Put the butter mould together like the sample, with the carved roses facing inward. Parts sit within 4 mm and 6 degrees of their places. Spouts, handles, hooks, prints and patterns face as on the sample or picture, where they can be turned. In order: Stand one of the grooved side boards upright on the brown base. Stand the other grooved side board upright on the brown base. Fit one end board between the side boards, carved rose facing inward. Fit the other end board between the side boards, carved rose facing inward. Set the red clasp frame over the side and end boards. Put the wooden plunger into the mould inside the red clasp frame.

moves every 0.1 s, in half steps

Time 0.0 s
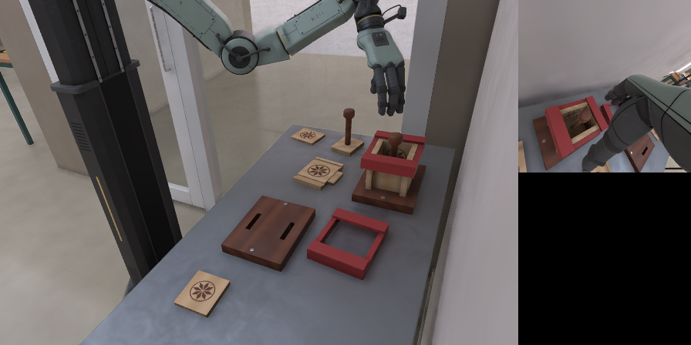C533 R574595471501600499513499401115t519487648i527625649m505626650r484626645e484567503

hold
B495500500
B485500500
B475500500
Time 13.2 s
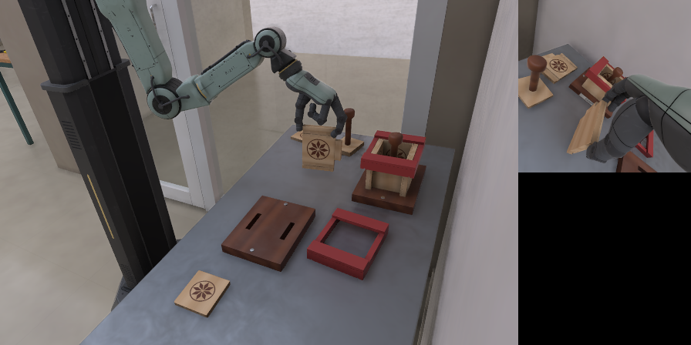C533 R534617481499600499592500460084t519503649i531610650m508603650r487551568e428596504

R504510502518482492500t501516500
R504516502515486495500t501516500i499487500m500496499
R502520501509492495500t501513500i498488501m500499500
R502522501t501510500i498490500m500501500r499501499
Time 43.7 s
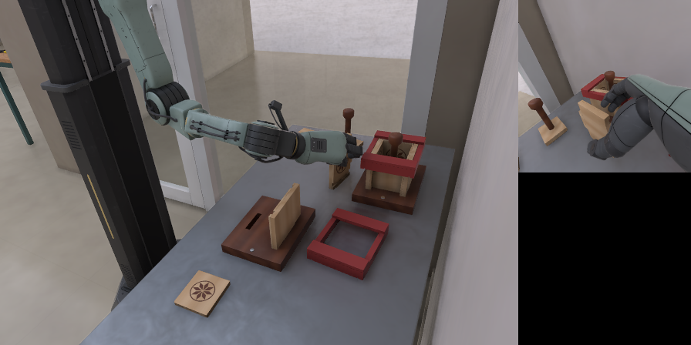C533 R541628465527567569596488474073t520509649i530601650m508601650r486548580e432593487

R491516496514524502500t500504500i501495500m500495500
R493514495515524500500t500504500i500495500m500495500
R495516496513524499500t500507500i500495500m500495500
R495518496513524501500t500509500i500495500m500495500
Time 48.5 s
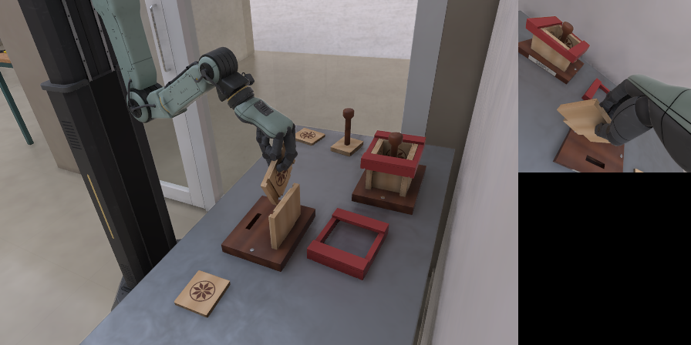C533 R502618440499600491585496448008t520541648i532568650m508569650r486552567e414598504

R462500476469496522500
R462500476470496520500
R462502476470496520500
R461504473470498520500
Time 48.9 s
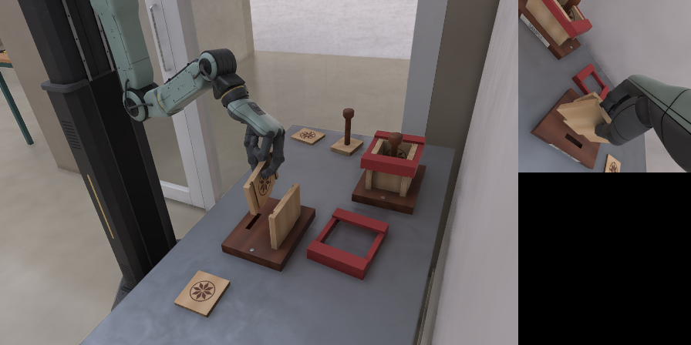C533 R493618433484593468587498451008t520541648i532568650m508569650r486552567e410598507

R466510477473498517500
R473520482479496515500t505530487i495483493
R483526489487498510500
R493530495494500504500
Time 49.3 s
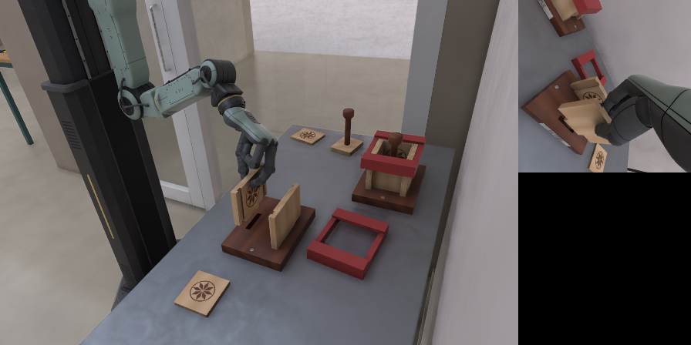C533 R488621429477587456588500453008t520541648i530568650m508569650r486552567e405598511

R500520500
hold
R502500501
R500500500
hold
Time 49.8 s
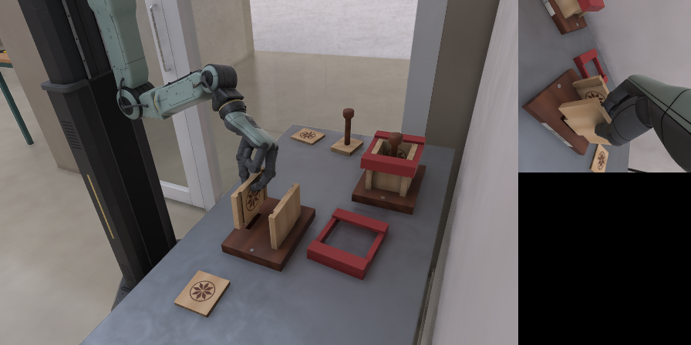C533 R488624429476586455588500453008t520541648i530568650m508569649r486552567e404598511

R500504500501498498500
R501510498502498496500
R501514498502498496500
R500514500502498496500
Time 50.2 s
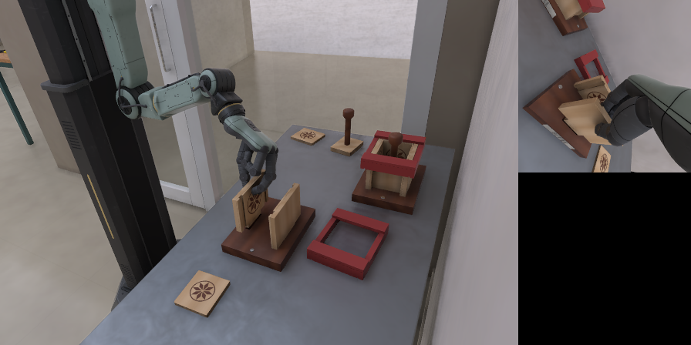C533 R488627429479587456589498454008t520541648i530568650m508569649r486552567e403598512

R498516499
R498518499501500498500
R496524498
R495530496503500499500
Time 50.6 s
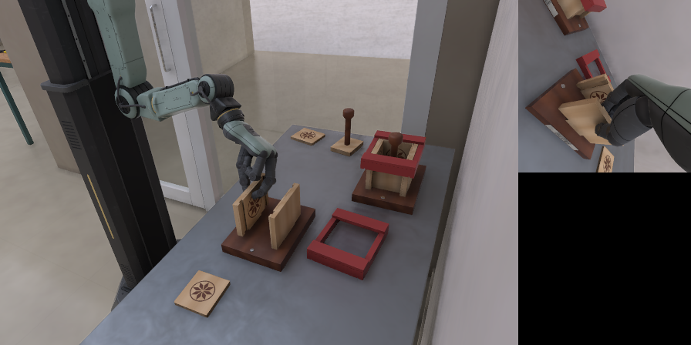C533 R488630429481588456589497454008t520541648i530568650m507569649r486552567e402597513

R495534496504500500500
R494534498
R493528497502500501500t503529488i498483493
R493528497
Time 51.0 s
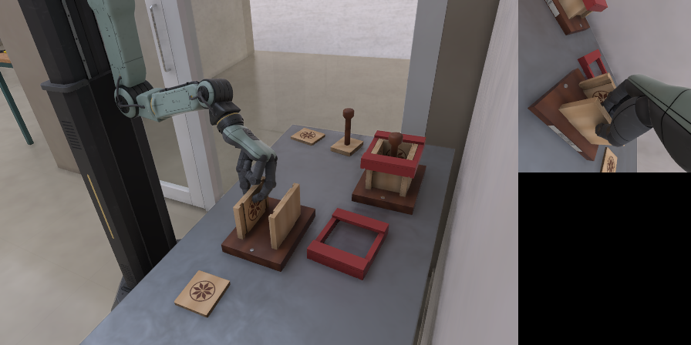C533 R488632429482588457589496454008t519541648i530568650m507569649r486552567e402597513

hold
hold
R497518497t502518494i498490496m500492496
R499508497t500503499i500498499m500498499
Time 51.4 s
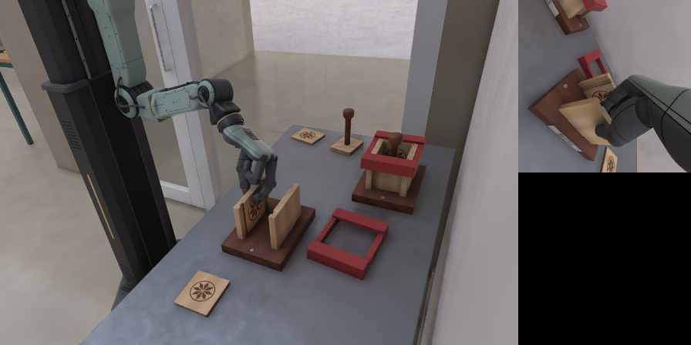C533 R488632429482588457589496454009t519541648i531568650m508569649r486552567e402597513

R499506497t500499500i500501500m500501500
hold
Ri500501500m500501500
Rt500500499i500501500m500501500
